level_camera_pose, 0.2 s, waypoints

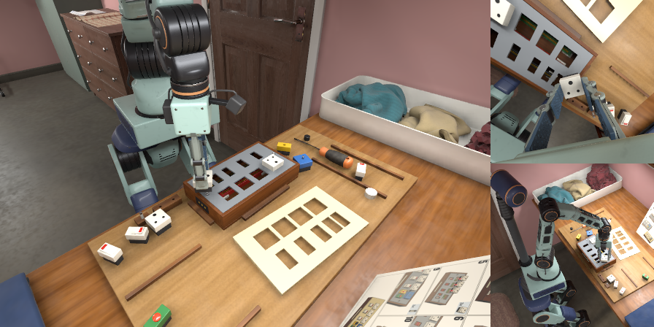R -97 370 447, -1 100 0, 7 0 -100, 38. Base. Camera 1278, -1 61 79, 100 1 0
R476593362499600500507500400038 B500500500

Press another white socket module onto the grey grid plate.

R491593368500600500451500413029
